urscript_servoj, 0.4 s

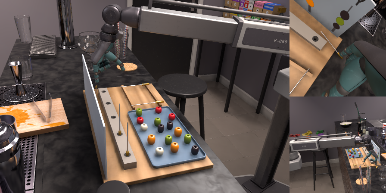R joints 37 95 315 5 -83 -22, 702 -474 59, -39 11 -92, 88 -25 -40, 65, tips 15 -10 122, 16 104 118, 6 36 87, -8 30 77, -18 31 70. Torso joints 699. Base. Camera 1121 390 471, -50 -73 -47, -84 55 4
servoj([0.6540, 1.6565, 0.315, 0.0820, -1.4412, -0.3774])
rq_move(78)
set_thumb([0.015, -0.010, 0.122])
set_index([0.016, 0.104, 0.118])
set_middle([0.006, 0.036, 0.087])
set_ring([-0.008, 0.030, 0.077])
set_little([-0.018, 0.031, 0.070])
set_torso([0.699])
set_base([0.000, 0.000, 0.0000])

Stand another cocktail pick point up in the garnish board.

servoj([0.6430, 1.6558, 0.308, 0.0526, -1.3892, -0.3720])
rq_move(128)
set_thumb([0.015, 0.005, 0.122])
set_index([0.015, 0.091, 0.122])
set_middle([0.006, 0.036, 0.086])
set_ring([-0.009, 0.031, 0.078])
set_little([-0.018, 0.032, 0.071])
